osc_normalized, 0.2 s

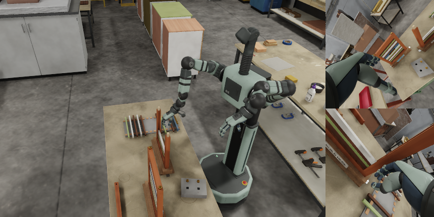R 514 -211 163, 2 1 -100, 96 -27 2, 15, tips 12 26 104, 20 53 105, 5 54 105, -8 34 55. L 539 382 576, 0 0 -100, -94 33 0, 81, tips 13 10 103, 18 -89 104, 3 -89 105, -11 -90 102. Base. Camera 1321 995 1422, -43 -67 -61, -85 53 2

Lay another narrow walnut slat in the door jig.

[-0.102, -0.251, -0.134, -0.003, -0.002, 0.009, 0.62, 0.000, 0.000, 0.000, 0.000, 0.000, 0.000, 0.000, 0.000, 0.000, 0.000, 0.000, 0.000, 0.000, 0.000, 0.000, 0.000, 0.000, 0.000, -1.00, 0.000, 0.000, 0.000, 0.000, 0.000, 0.000, 0.000, 0.000, 0.000, 0.000, 0.000, 0.000, 0.000, 0.000, 0.000]
